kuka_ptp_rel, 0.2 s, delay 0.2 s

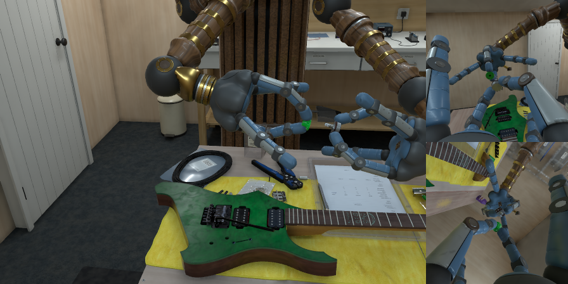R joints -38 110 125 81 124 103 66, 808 124 1234, 6 96 -28, 20 27 94, 9, tips 0 -14 179, 132 0 168, 0 15 178, -131 0 169. L joints 39 60 -58 53 -29 93 -135, 799 202 1215, -12 -97 23, -73 24 64, 17, tips 0 18 178, 128 0 172, 0 -19 178, -128 0 172. Torso joints 383. Camera 1503 81 1532, -88 -17 -45, -17 99 -4

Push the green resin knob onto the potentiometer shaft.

R: PTP_REL {A1 -0.57, A2 0.17, A3 0.04, A4 0.63, A5 0.06, A6 -0.17, A7 -0.24}
R: GRIP(0.0)
L: GRIP(2.1)
